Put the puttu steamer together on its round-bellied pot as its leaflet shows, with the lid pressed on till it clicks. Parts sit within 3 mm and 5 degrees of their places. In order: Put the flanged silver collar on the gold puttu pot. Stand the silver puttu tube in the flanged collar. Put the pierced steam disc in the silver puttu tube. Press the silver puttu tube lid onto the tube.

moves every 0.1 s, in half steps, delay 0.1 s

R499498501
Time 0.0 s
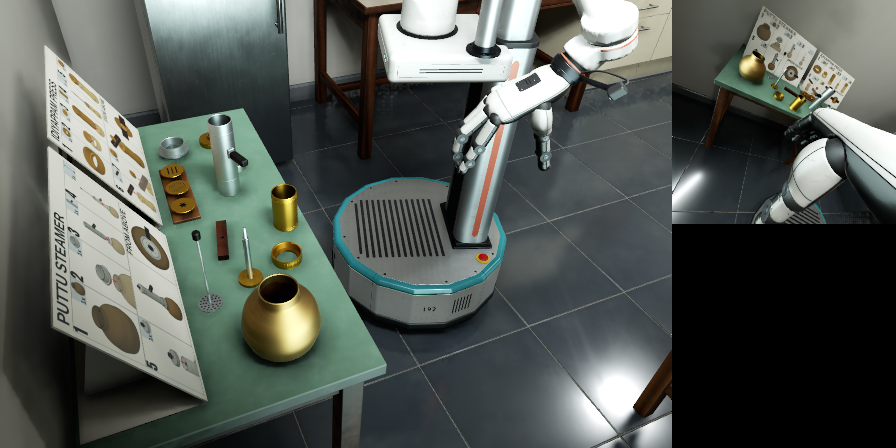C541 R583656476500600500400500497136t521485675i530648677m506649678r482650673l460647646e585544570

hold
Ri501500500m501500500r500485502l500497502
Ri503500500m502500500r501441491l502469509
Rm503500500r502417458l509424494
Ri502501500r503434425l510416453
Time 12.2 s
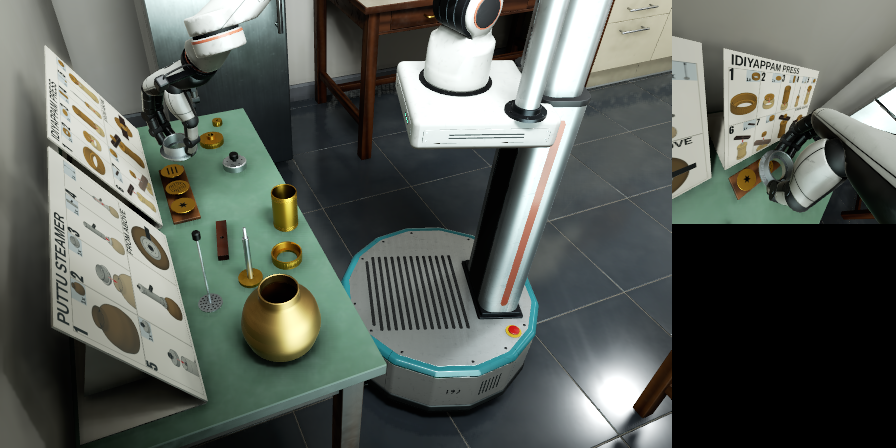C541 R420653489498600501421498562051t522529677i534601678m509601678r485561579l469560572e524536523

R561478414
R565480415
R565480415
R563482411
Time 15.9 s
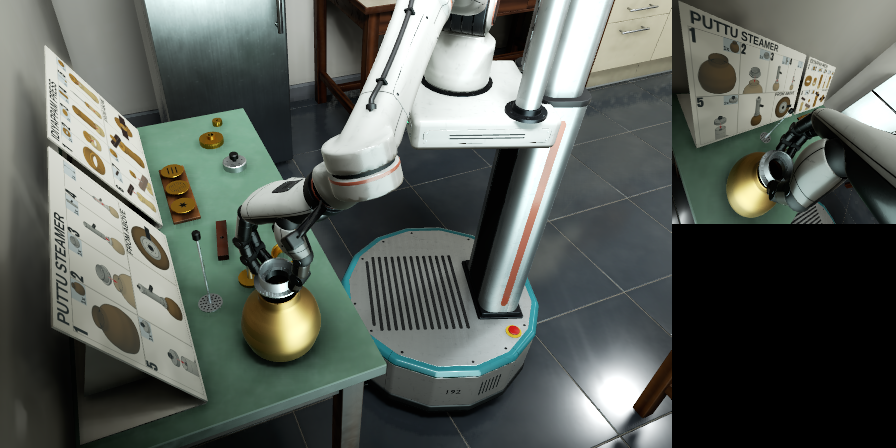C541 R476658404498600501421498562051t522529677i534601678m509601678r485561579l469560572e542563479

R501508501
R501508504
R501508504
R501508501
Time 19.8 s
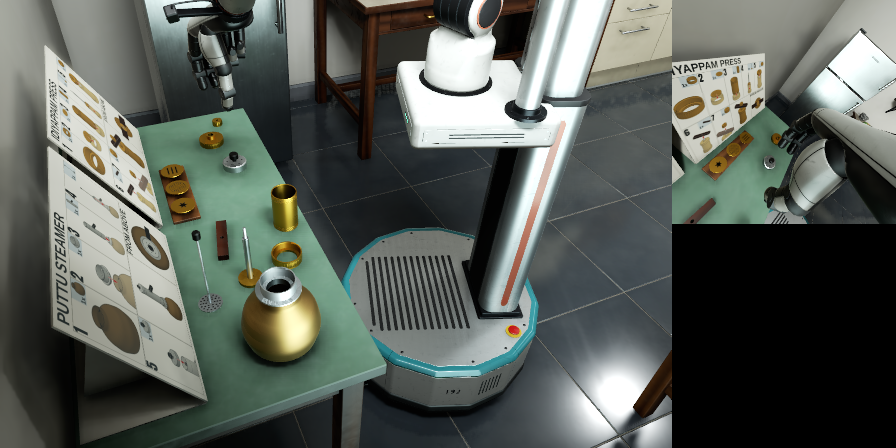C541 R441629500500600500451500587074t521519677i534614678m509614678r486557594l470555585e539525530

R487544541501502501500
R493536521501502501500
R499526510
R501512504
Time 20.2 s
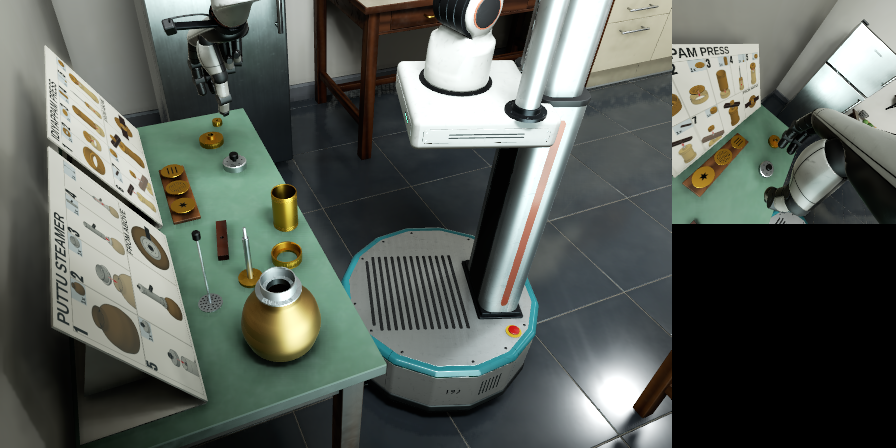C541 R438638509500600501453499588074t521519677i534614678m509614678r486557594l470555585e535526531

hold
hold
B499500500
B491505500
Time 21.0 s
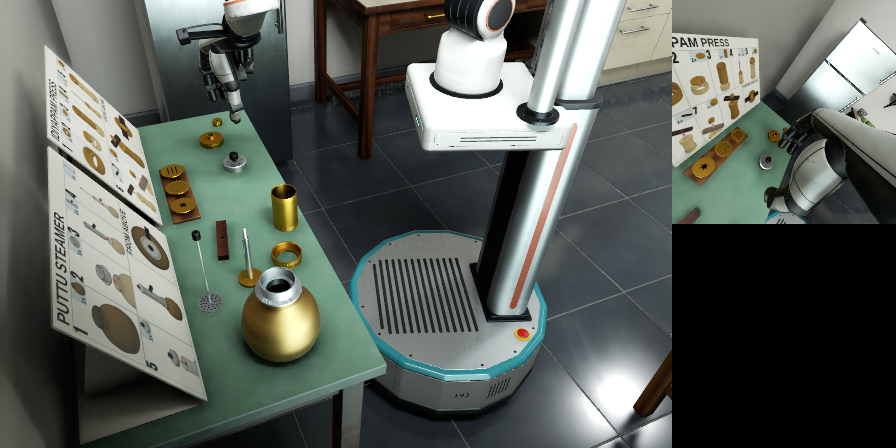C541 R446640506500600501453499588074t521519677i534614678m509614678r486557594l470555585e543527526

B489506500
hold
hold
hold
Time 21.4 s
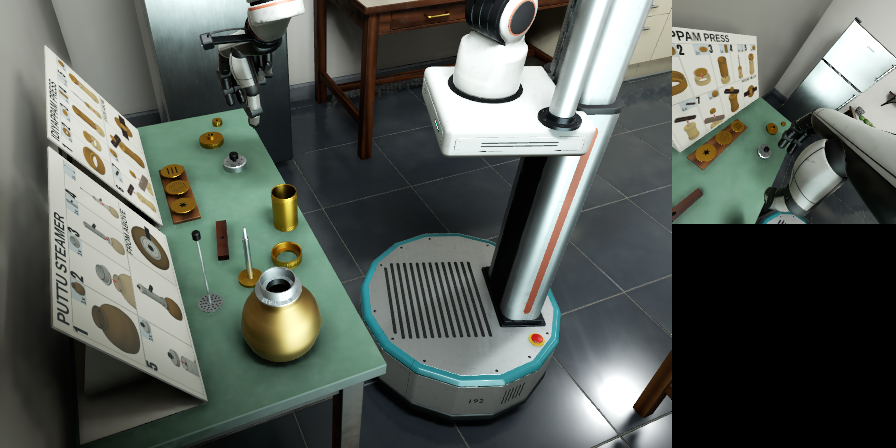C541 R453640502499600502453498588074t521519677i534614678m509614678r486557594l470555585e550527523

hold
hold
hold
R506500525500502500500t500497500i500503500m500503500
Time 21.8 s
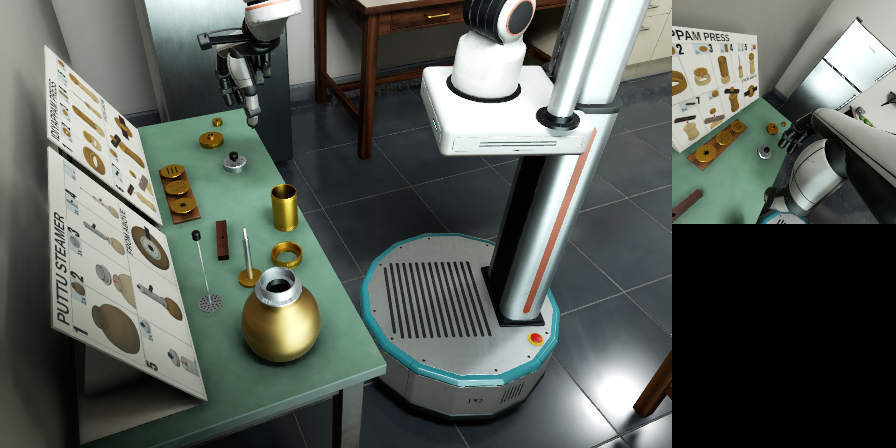C541 R453640502499600502453498588074t521519677i534614678m509614678r486557594l470555585e550527523

R510502549499506501500
R514504576499510501500
R519506592499512501500
R520508602499514501500
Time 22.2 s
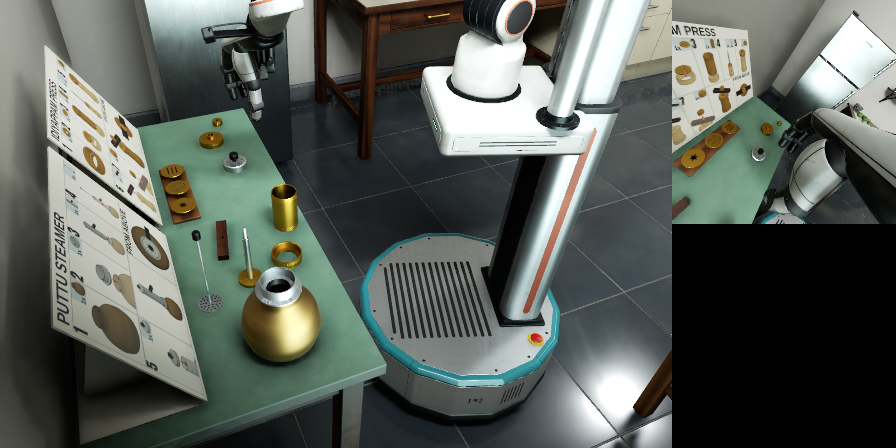C541 R454641512499600501456499590079t521516677i534617678m509617678r486557594l470555585e552525527

R521508606500516500500
R520508607501516501500
R521508606501514501500
R521510606501514501500
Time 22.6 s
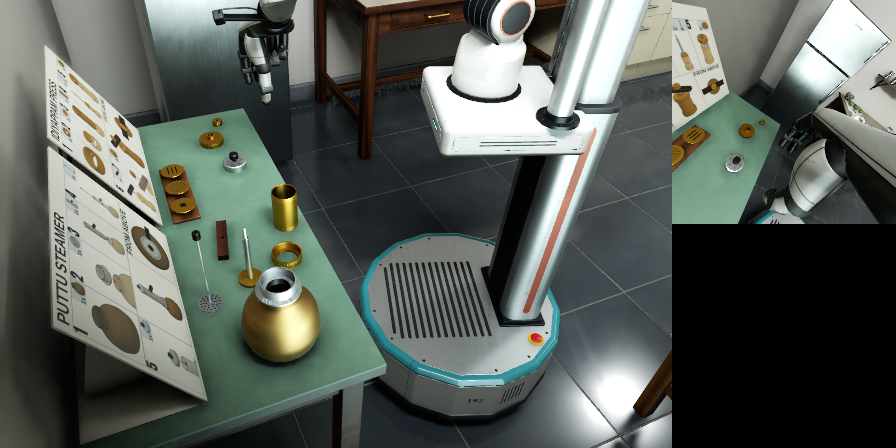C541 R458643534498600500466500594079t521516677i534617678m509617678r486557594l470555585e556522534

R520512605501514501500
R520518605501514501500
R520520602501514501500
R520524602501514501500
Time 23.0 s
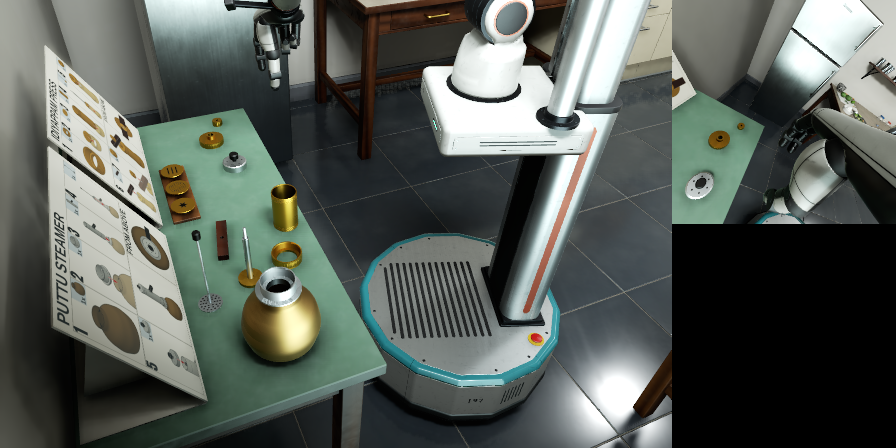C541 R463647557498600499476501597079t521516677i534617678m509617678r486557594l470555585e558521541

R520528602501514501500
R520532599503514503500
R520536599503512503500
R519538595503512503500
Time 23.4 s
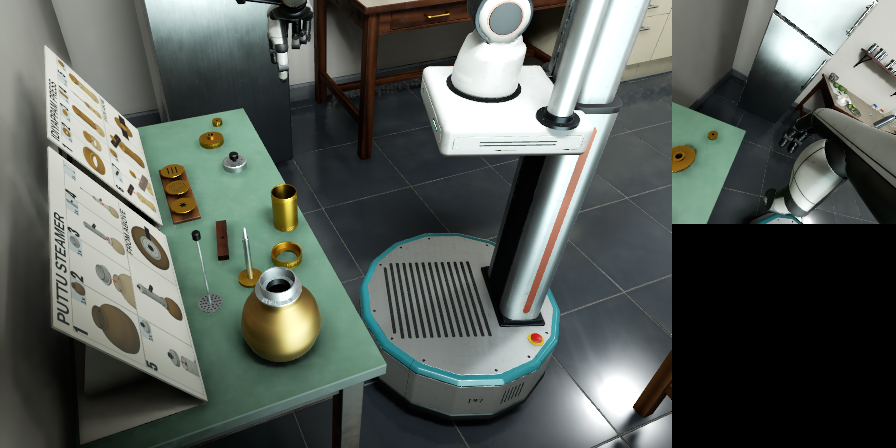C541 R467653579497600498486501599079t521516677i534617678m509617678r486557594l470555585e557521546

R520544593504512501500
R520548593504512501500
R520550590501512501500
R517552588503510503500
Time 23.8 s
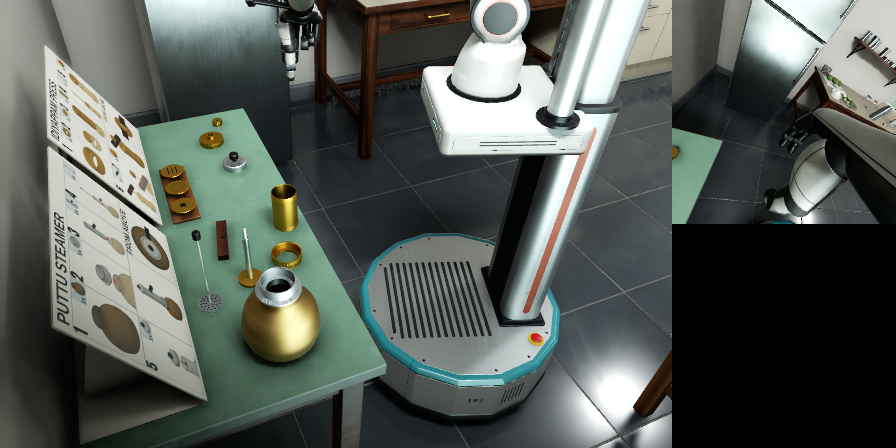C541 R471663600496600499494501600080t521516677i534617678m509617678r486557594l470555585e550524553

R517554588503510503500
R519556586503510503500
R517558585504510501500
R517556582504510501500
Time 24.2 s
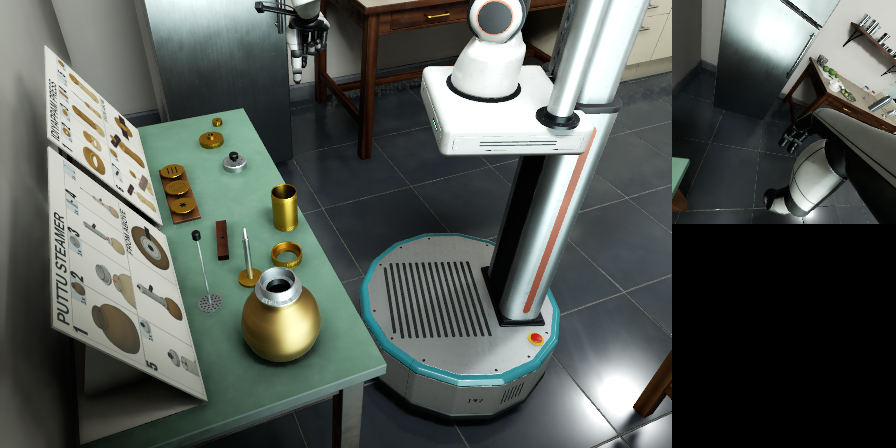C541 R475675619494600498502502600080t521516677i534617678m509617678r486557594l470555585e542530563

R516552575503510503500
R513542561503508503500
R509532545504506501500
R507522533504504501500
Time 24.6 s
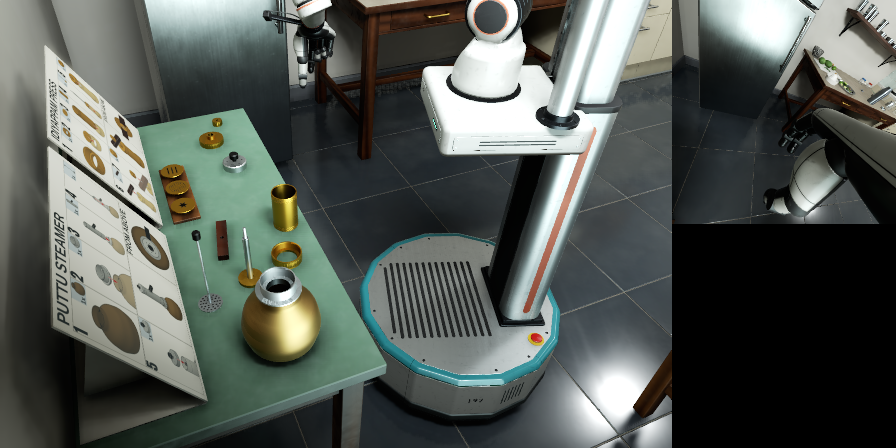C541 R478686635493600499508502600080t521516677i534617678m509617678r486557594l470555585e536537574

R504514524
R501506513503502500500
hold
hold
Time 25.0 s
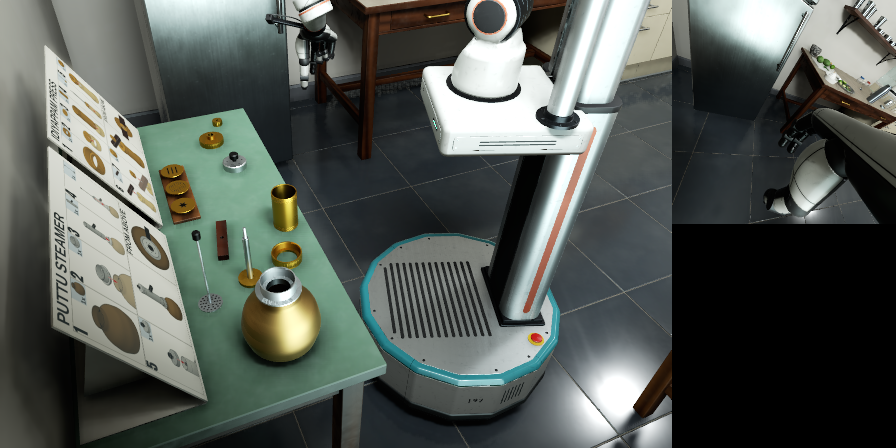C541 R479690641493600500510501599080t521516677i534617678m509617678r486557594l470555585e534540577

hold
hold
R501498499
R501498496
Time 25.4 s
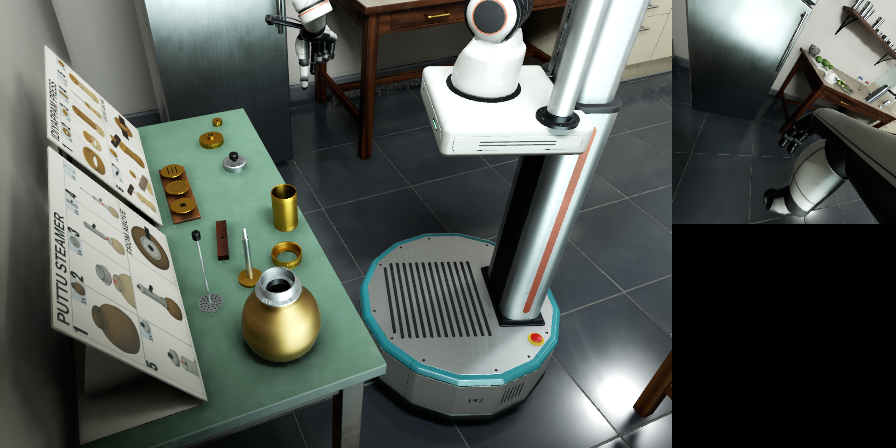C541 R479690641493600501511500599080t521516677i534617678m509617678r486557594l470555585e533541577

hold
R501498496
hold
hold
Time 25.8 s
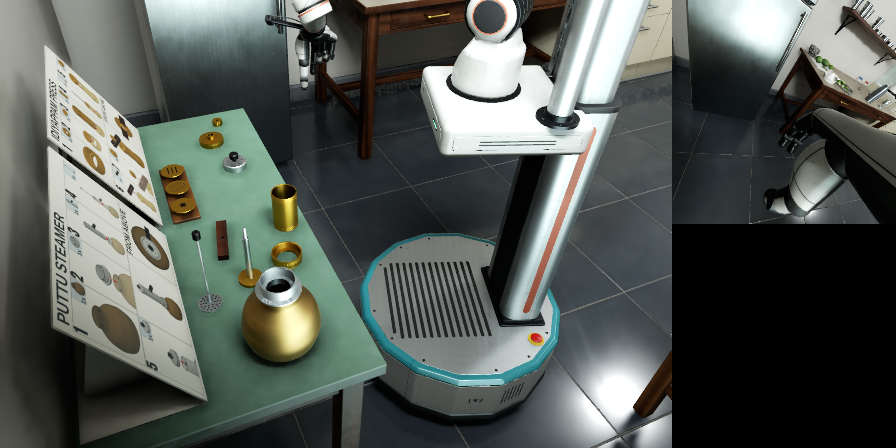C541 R479690640493600501511500599080t521516677i534617678m509617678r486557594l470555585e533540577

hold
R501500499
R501504499
R501510501e501512501
R501518501e503520500
R501524499e504526499
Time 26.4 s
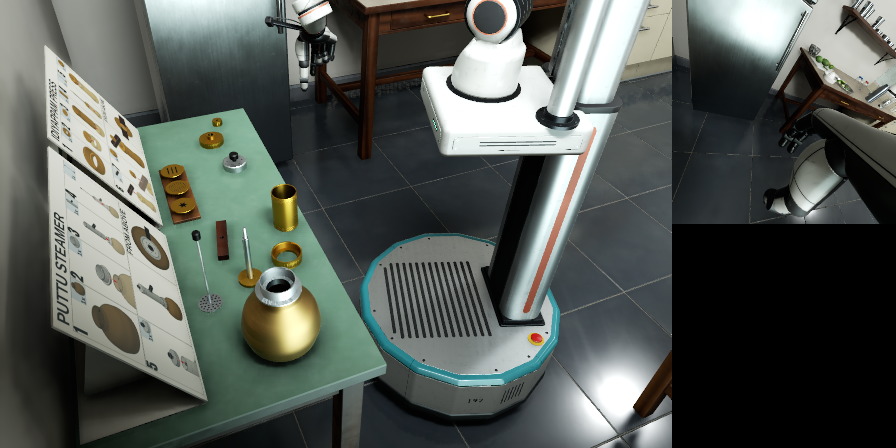C541 R479692640493600501511500599080t521516677i534617678m509617678r486557594l470555585e533542577

R501528499e501530499
R501536499e500536500
R501542499e499542501
R501548499e497546503
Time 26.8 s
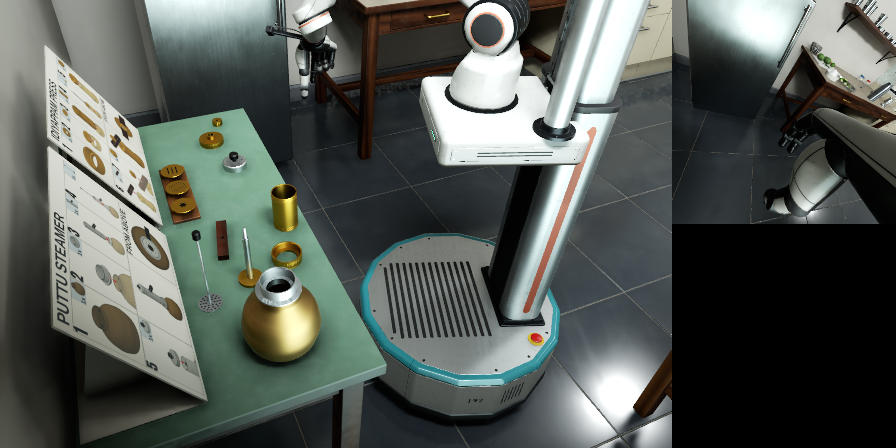C541 R479698640493600501511500599080t521516677i534617678m509617678r486557594l470555585e533549577

R501548499e497546503
R501544499e499544501
R500538500e500540500
R500536500e501538501
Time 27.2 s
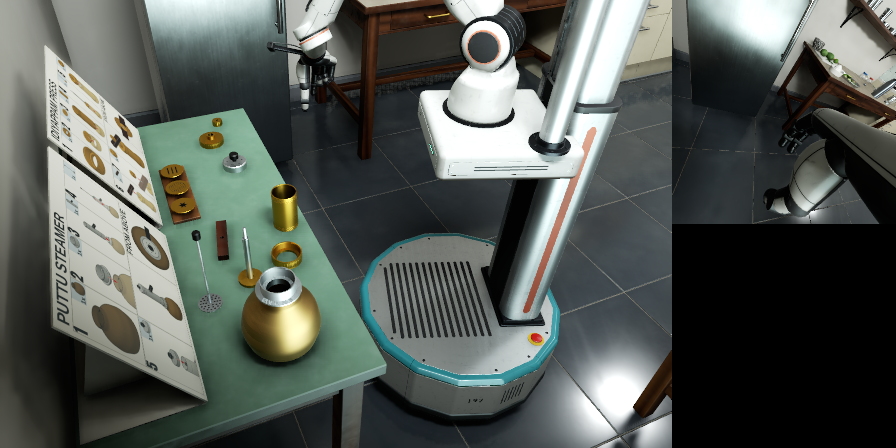C541 R479709640493600501511500599080t521516677i534617678m509617678r486557594l470555585e532559577

R503538500e501538501
R503538500e500540500
R501536499e501538499
R501538499e500540500
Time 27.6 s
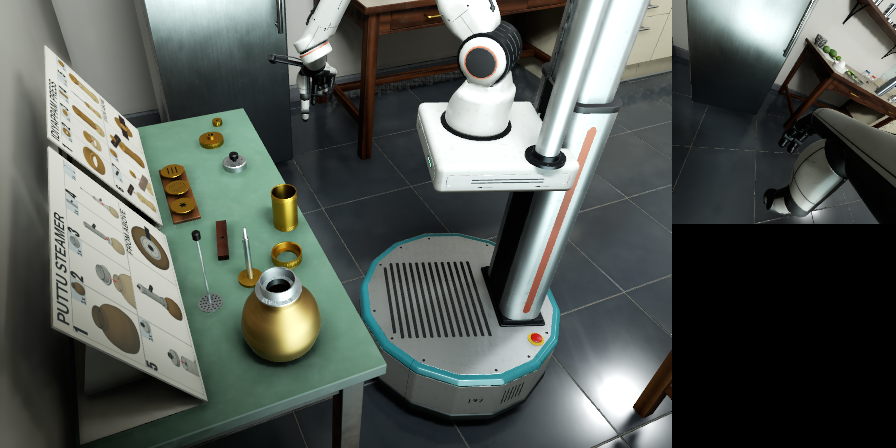C541 R479718640493600501511500599080t521516677i534617678m509617678r486557594l470555585e532568578

R501538499e500538500
R501536499e500538500
R500536500e501538499
R500540500e500542500
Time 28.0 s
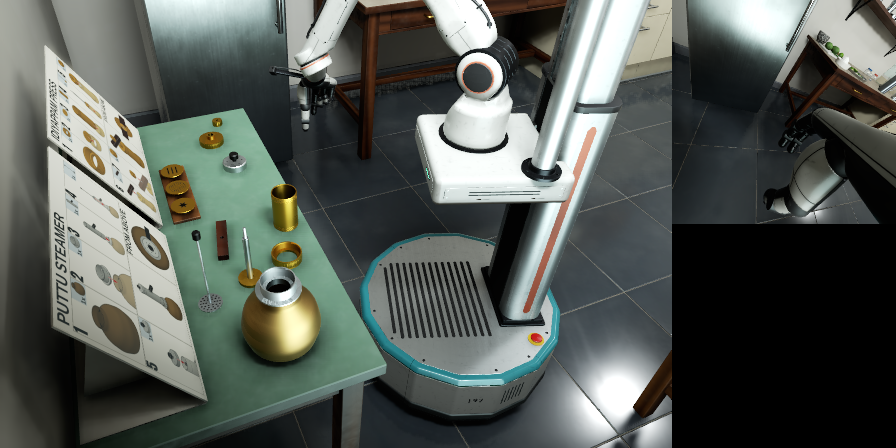C541 R479727640493600501511500599080t521516677i534617678m509617678r486557594l470555585e532576577

R501540499e501542501
R501536499e503538500
R501536499e503538500
R501542499e499542501
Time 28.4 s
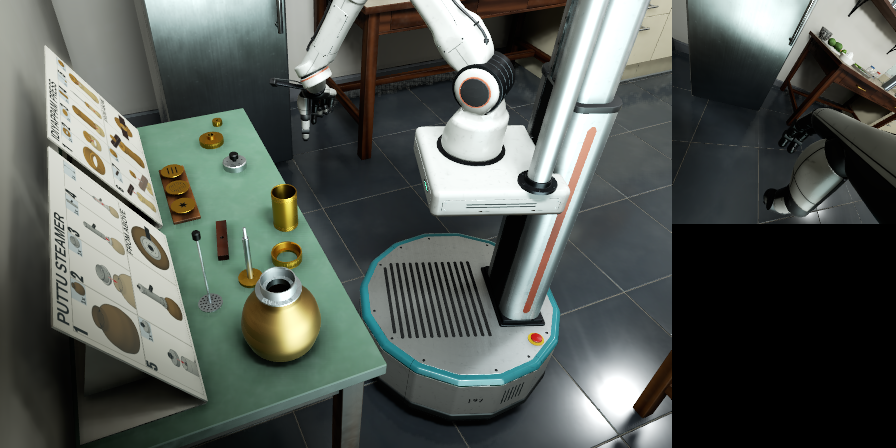C541 R479735640493600501511500599080t521516677i534617678m509617678r486557594l470555585e533585577

R503542500e499542501
R500538500e501540501
R500536500e503538500
R501536499e503538500
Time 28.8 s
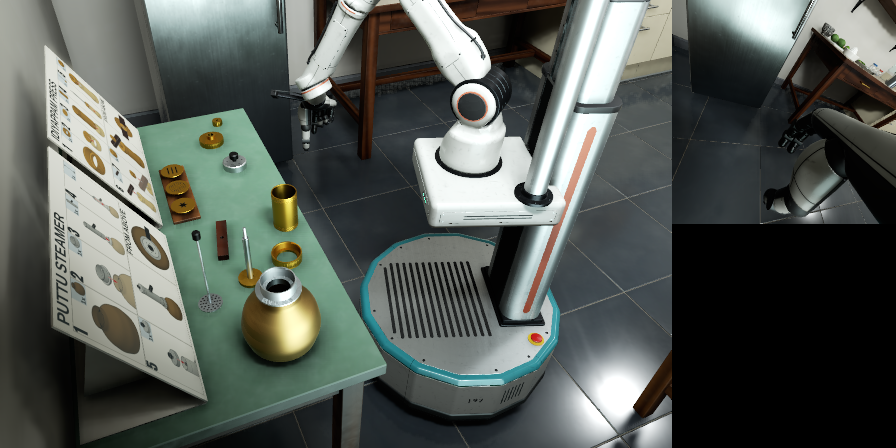C541 R479745640493600501511500599080t521516677i534617678m509617678r486557594l470555585e532594577

R503540500e500540500
R501540499e500542500
R500540500e500542500
R500538500e501540499
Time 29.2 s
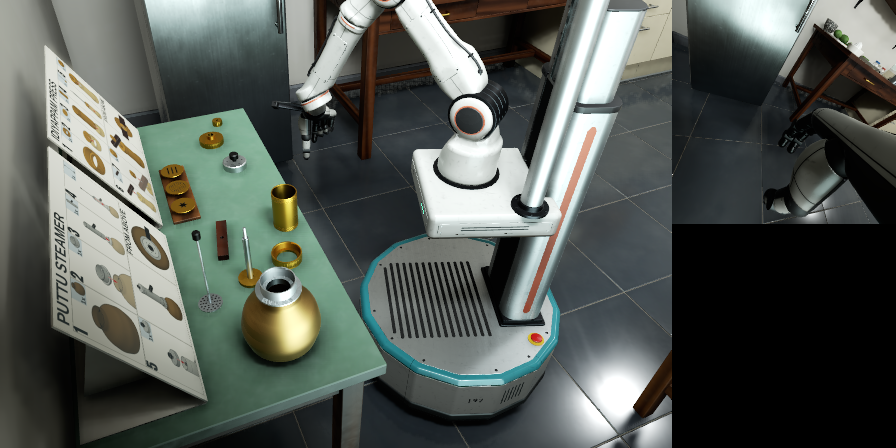C541 R479754640493600501511500599080t521516677i534617678m509617678r486557594l470555585e532603577

R501540499e501540501
R501540499e500540500
R501540499e500540500
R500538500e500540500
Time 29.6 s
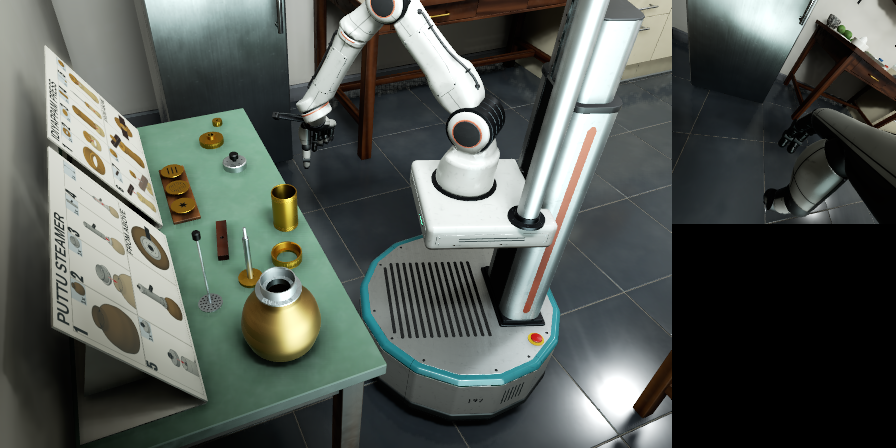C541 R479763640493600501511500599080t521516677i534617678m509617678r486557594l470555585e532612577

R500538500e501538501
R501536499e503538500
R503538500e503538500
R500538500e503540500
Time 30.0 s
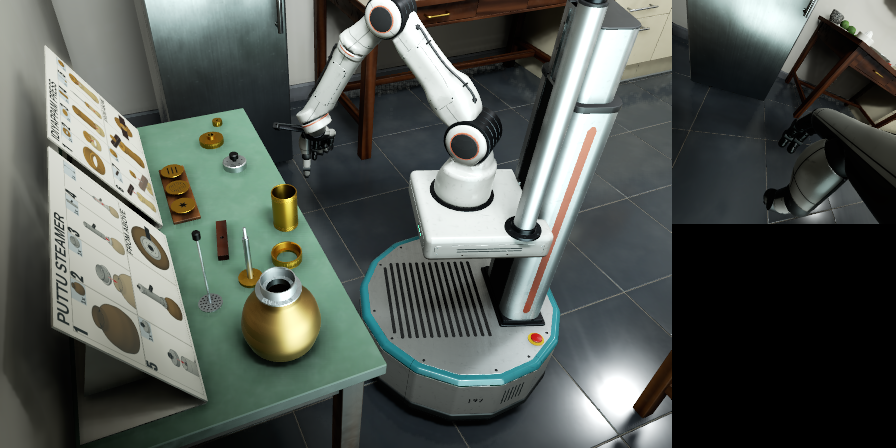C541 R479771640493600501511500599080t521516677i534617678m509617678r486557594l470555585e532621577

R500540500e500542500
R501542499e500542500
R501542499e500542500
R501538499e503540500
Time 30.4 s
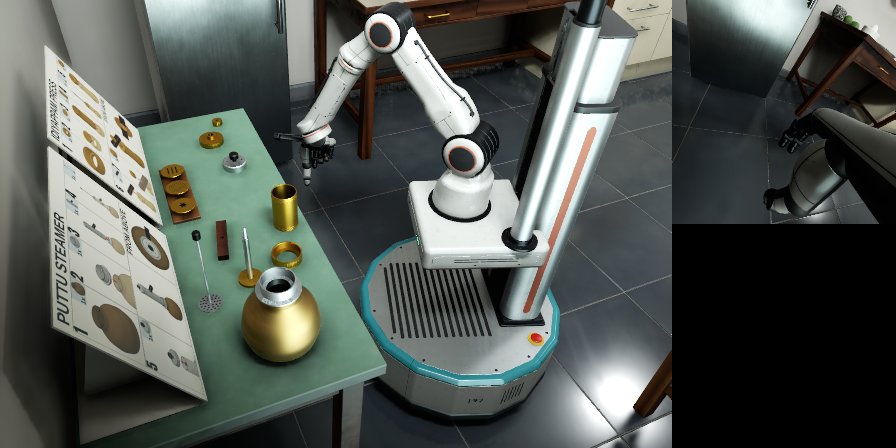C541 R479781640493600501511500599080t521516677i534617678m509617678r486557594l470555585e532630577

R500530500e506536497
R500524500e507532496
R501520499e504524499
R503514500e500514500
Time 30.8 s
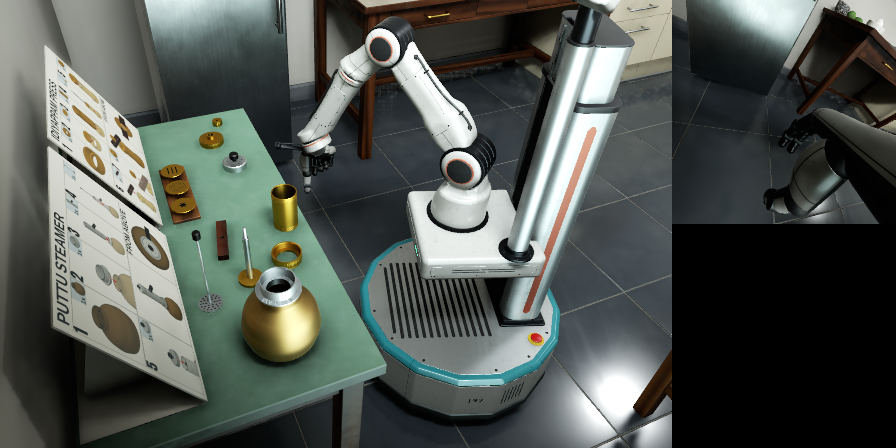C541 R479788640493600501511500599080t521516677i534617678m509617678r486557594l470555585e533638577

hold
R500502500
hold
hold
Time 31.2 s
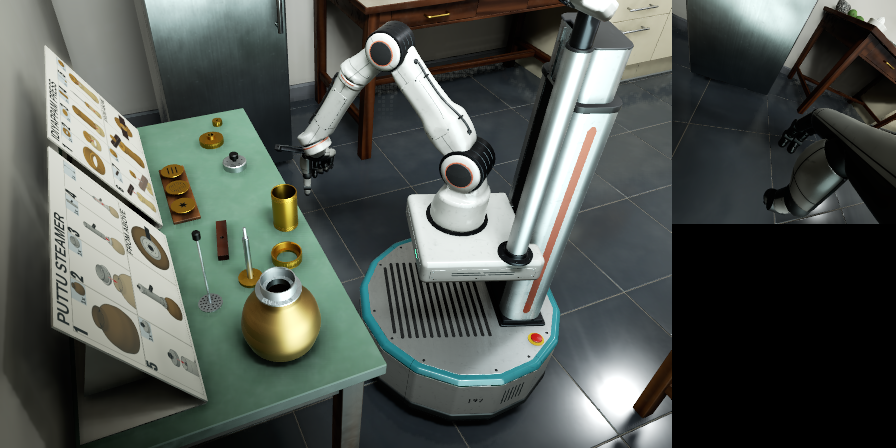C541 R479790640493600501511500599080t521516677i534617678m509617678r486557594l470555585e533640577

R501500499
hold
R501502499
R500510500e501512501
R500522500e503524500
R503534500e503536500
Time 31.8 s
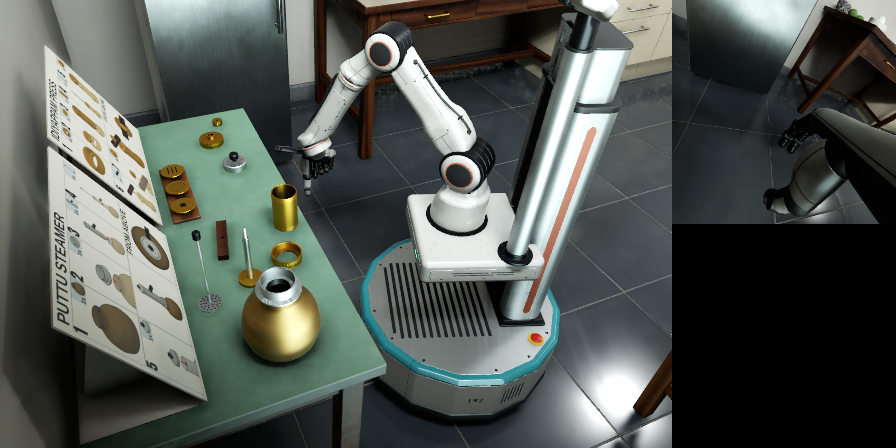C541 R479791640493600501511500599080t521516677i534617678m509617678r486557594l470555585e533641577

R503542500e500542500
R500552500e496548504
R500550500e494546503
R500542500e499542501
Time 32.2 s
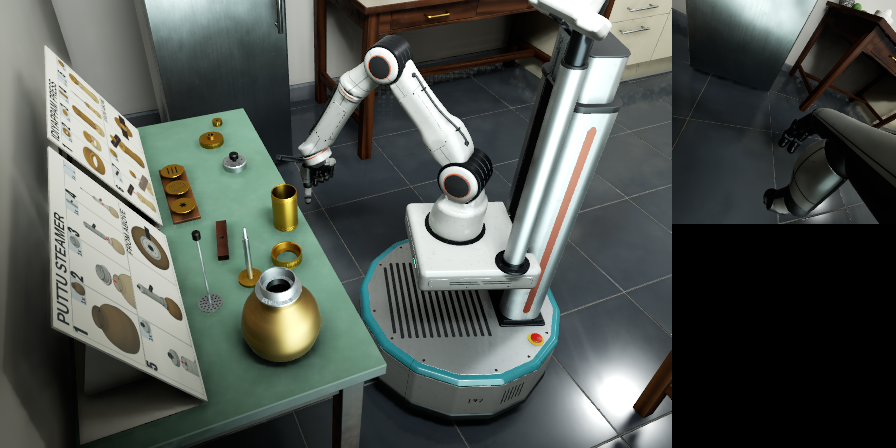C541 R479801640493600501511500599080t521516677i534617678m509617678r486557594l470555585e533651577

R500536500e501540499
R500538500e501540499
R501540499e500540500
R501538499e500538500
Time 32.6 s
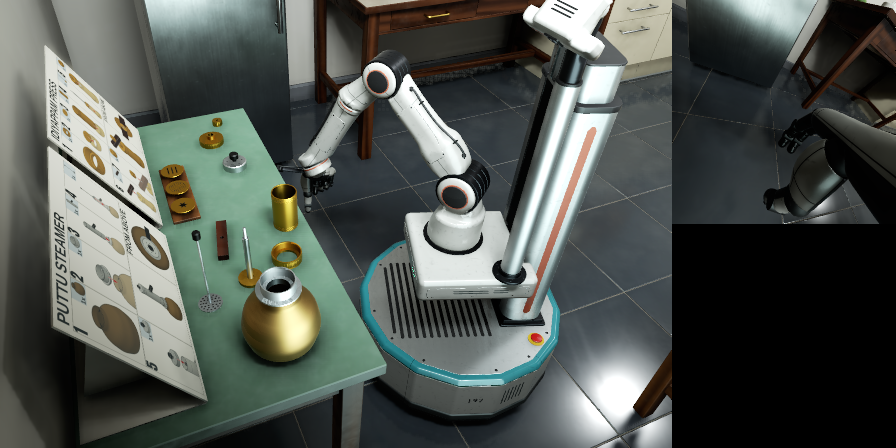C541 R479810640493600501511500599080t521516677i534617678m509617678r486557594l470555585e533660577

R500538500e500538500
R500538500e500540500
R500536500e501538499
R501538499e501540499
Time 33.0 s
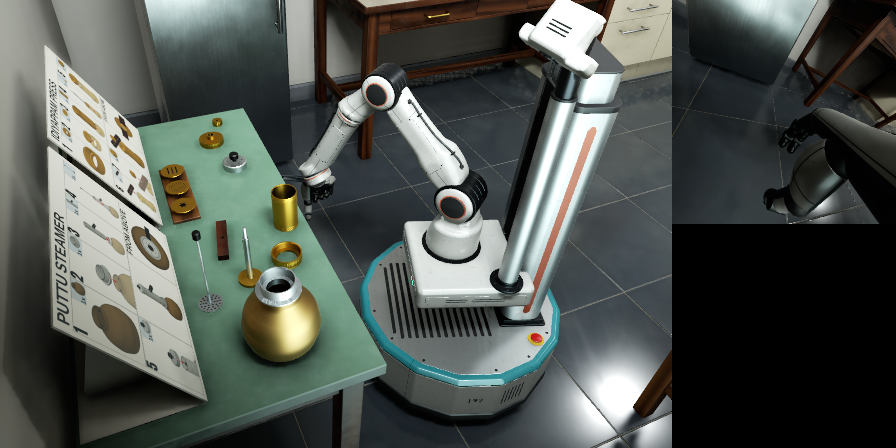C541 R479819640493600501511500599080t521516677i534617678m509617678r486557594l470555585e532669577

R500540500e500542500
R500540500e500540500
R500536500e501538499
R501532499e506536497
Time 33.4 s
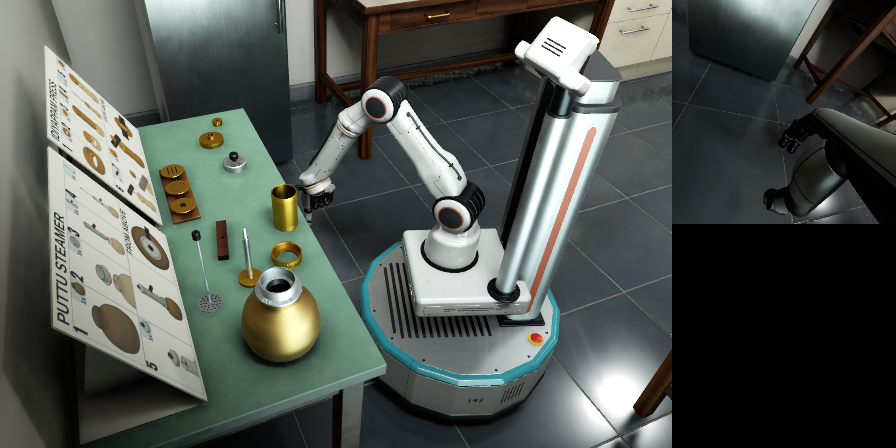C541 R479828640493600501511500599080t521516677i534617678m509617678r486557594l470555585e532678577

R501522499e507528496
R500508500
hold
hold
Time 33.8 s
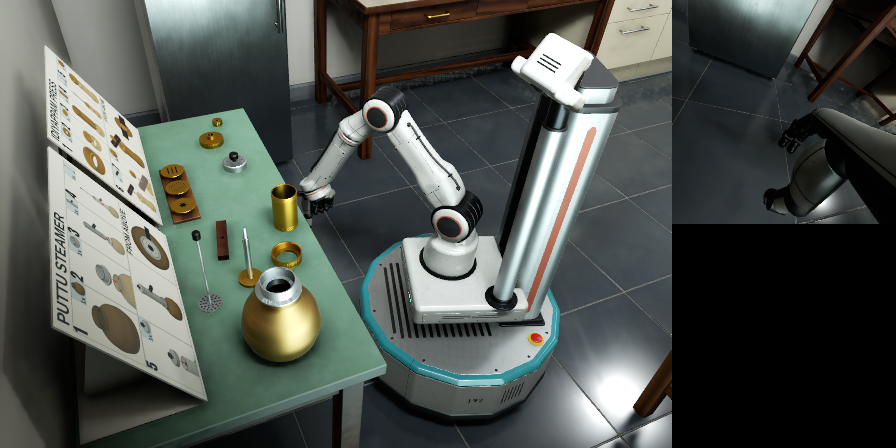C541 R479833640493600501511500599080t521516677i534617678m509617678r486557594l470555585e534684577

hold
hold
R503506477
R504516450
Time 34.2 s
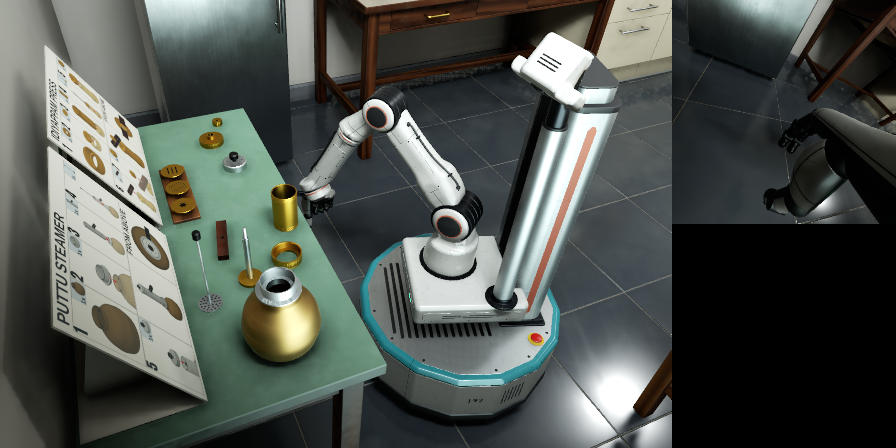C541 R479833640493600501511500599080t521516677i534617678m509617678r486557594l470555585e533684577

R504526425
R505532409500500503500
R504534400
R500534398
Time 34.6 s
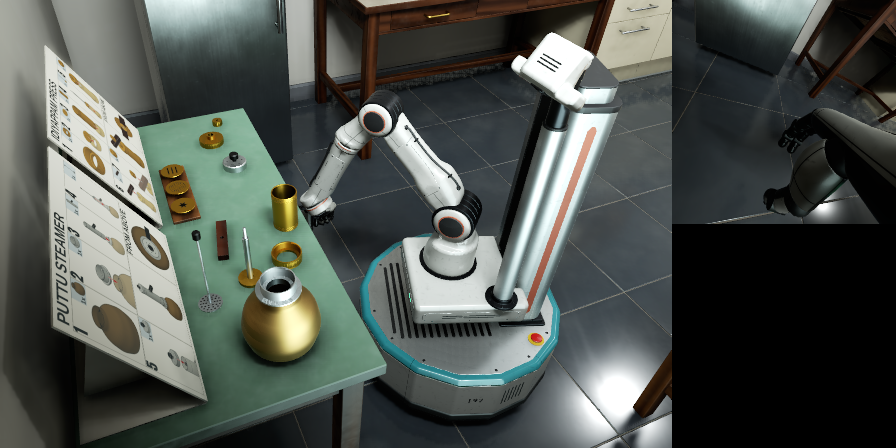C541 R479839625492600501511500599080t521516677i534617678m509617678r486557594l470555585e530684571

R494534395
R488534395499500501500
R483534395
R479534400
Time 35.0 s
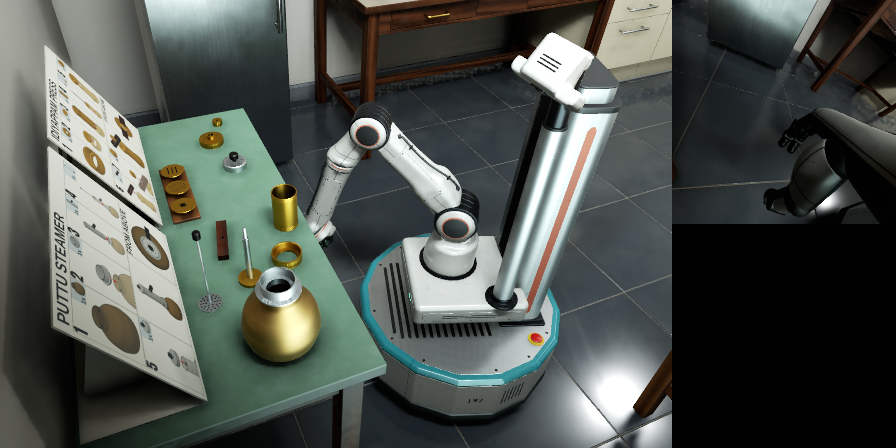C541 R478846602491600502511499599080t521516677i534617678m509617678r486557594l470555585e522687559

R471532398497498503500
R466530401
R459528403497500503500
R454528404497500503500
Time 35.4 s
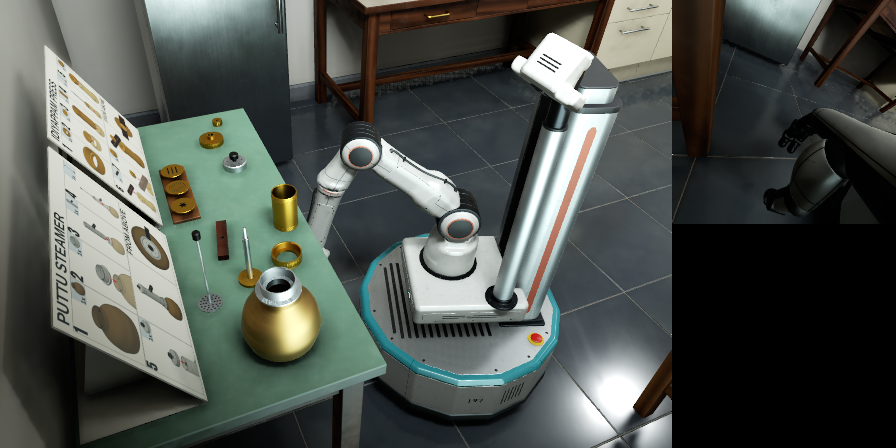C541 R472853580489599503511499599080t521516677i534617678m509617678r486557594l470555585e515694545

R450528405497498503500
R447526408497498503500
R443524410
R440524410497498503500
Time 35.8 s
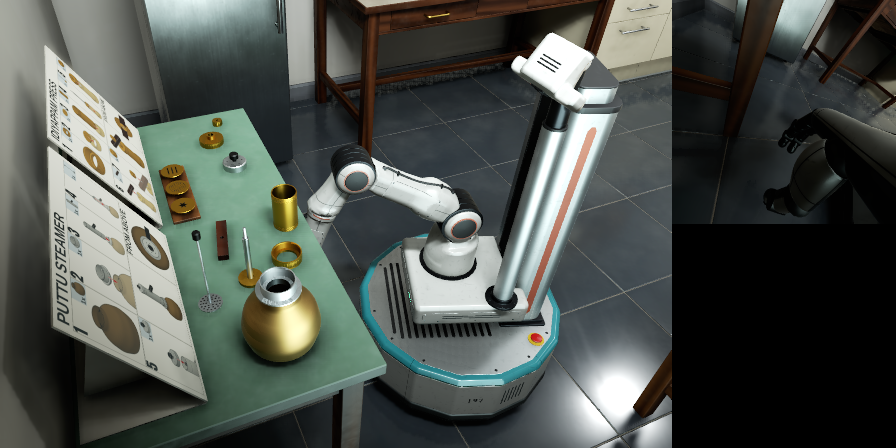C541 R461859560487599503511498599080t521516677i534617678m509617678r486557594l470555585e511702531

R439524411
R436524414497500506500
R429524418
R425522428499498507500
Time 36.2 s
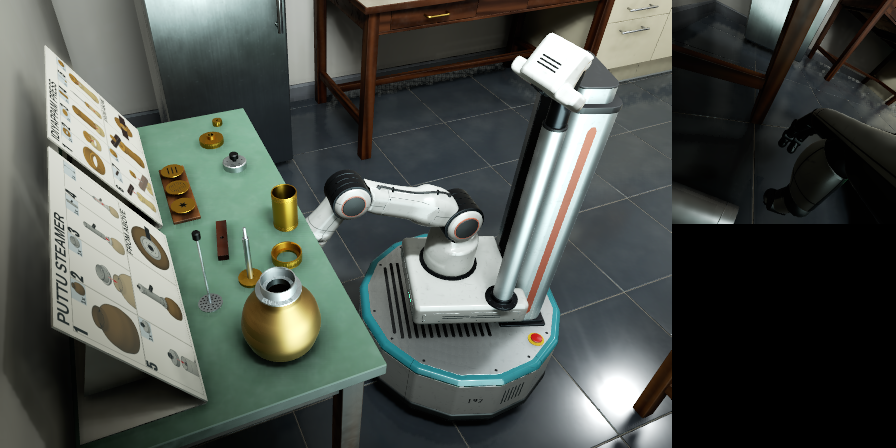C541 R448865540485599503511499599080t521516677i534617678m509617678r486557594l470555585e508713520

R418520438497498508500
R418518449497498508500
R428514465499498507500
R445508476499498507500
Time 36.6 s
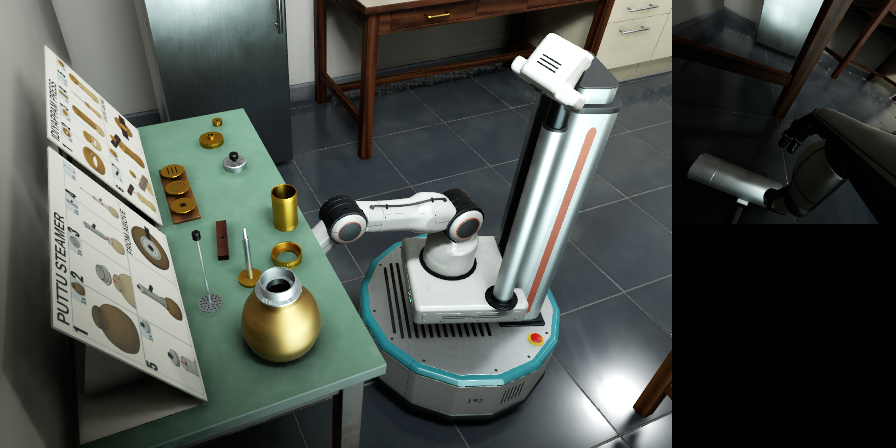C541 R431870526481598503511499599080t521516677i534617678m509617678r486557594l470555585e505728514

R459504485499500507500
R470502490
R484502496
R494500500500498503500
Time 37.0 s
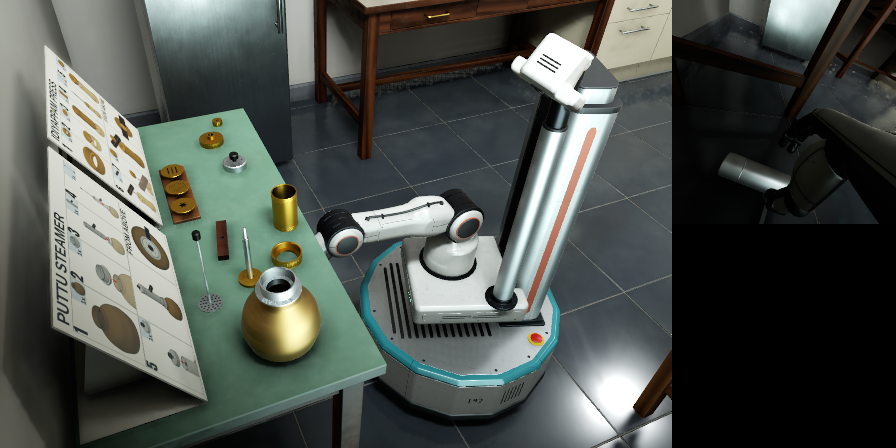C541 R421872522479598503511500599080t521516677i534617678m509617678r486557594l470555585e504737513

hold
hold
R500496500
hold
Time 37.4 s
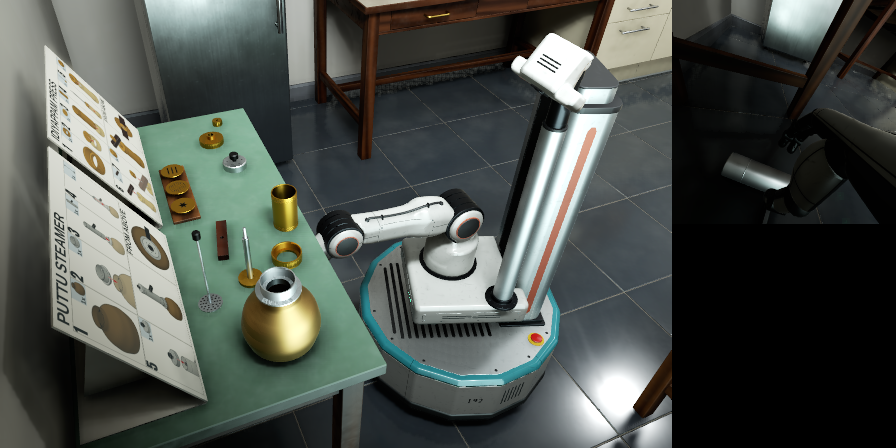C541 R420872522478597503510500599080t521516677i534617678m509617678r486557594l470555585e504737513

hold
R499498501
hold
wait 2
R500514500499496504500t500506500i499495500m500495500
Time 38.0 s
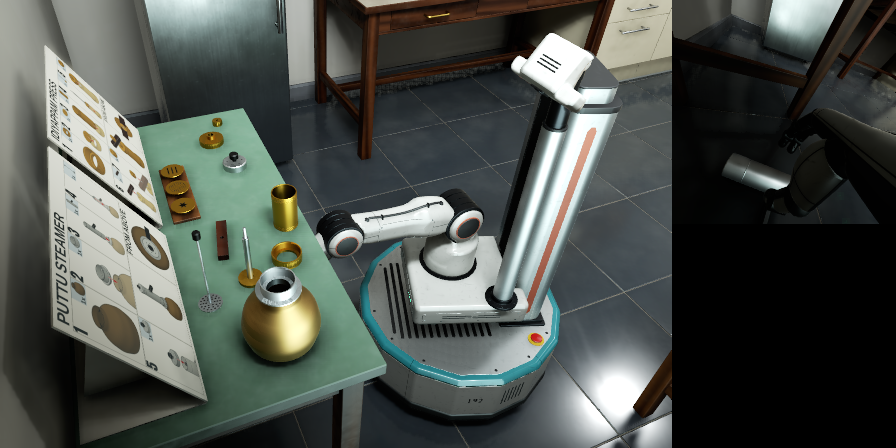C541 R420872522477597503510500599080t521516677i534617678m509617678r486557594l470555585e504737513

R501532499500494508500
R501544499501492510500t500505500i500495500m500495500
R497546497500492511500i500499500m500499500
R493546499499494507500t500508499i500496499m500496499r500500497l500500498
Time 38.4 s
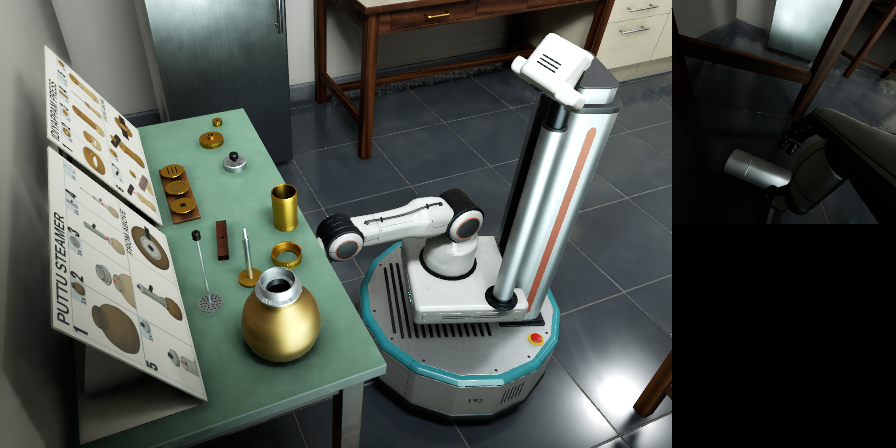C541 R419878522473596502506500600069t521521677i533612678m509612678r486557594l470555585e504741512

R490542499499496504500t500501500i500498500m500499500r500499500l501500500
R492532500500498503500t500506500i500495500m500496500r500500498l500500498
R493524501t500497500i500501500m500501500r500500501l500500501
R494518500m500501500
